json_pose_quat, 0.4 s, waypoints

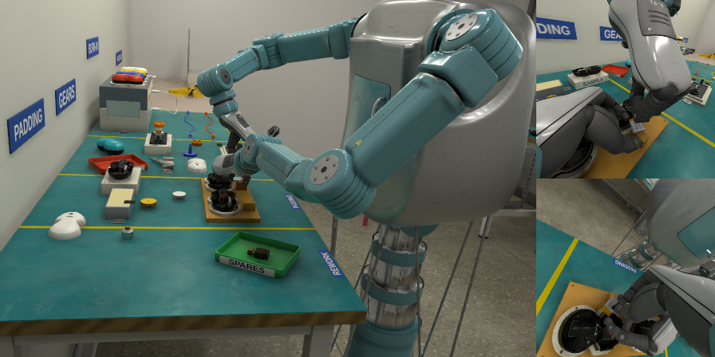R 363 -229 75, 17 -3 -98, -88 44 -17, 0, tips 16 41 124, 17 52 125, 7 45 63. L 368 -219 41, -30 -64 -71, -91 41 2, 23, tips 15 -20 124, 15 -73 126, 7 -43 74. Base. Camera 528 940 431, -20 -93 -31, -98 18 9
{"right": {"position": [0.363, -0.229, 0.075], "rotation": [0.066, -0.523, 0.847, -0.059], "gripper": 0.000, "thumb": [0.016, 0.041, 0.124], "index": [0.017, 0.052, 0.125], "middle": [0.007, 0.045, 0.063]}, "left": {"position": [0.368, -0.219, 0.041], "rotation": [0.326, 0.505, -0.774, 0.200], "gripper": 0.023, "thumb": [0.015, -0.020, 0.124], "index": [0.015, -0.073, 0.126], "middle": [0.007, -0.043, 0.074]}, "base": [0.000, 0.000, 0.000]}

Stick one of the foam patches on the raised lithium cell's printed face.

{"right": {"position": [0.364, -0.230, 0.075], "thumb": [0.019, 0.050, 0.120], "index": [0.018, 0.043, 0.122]}, "left": {"position": [0.368, -0.217, 0.041], "rotation": [0.323, 0.520, -0.763, 0.206], "thumb": [0.015, -0.021, 0.124], "index": [0.014, -0.074, 0.125]}}
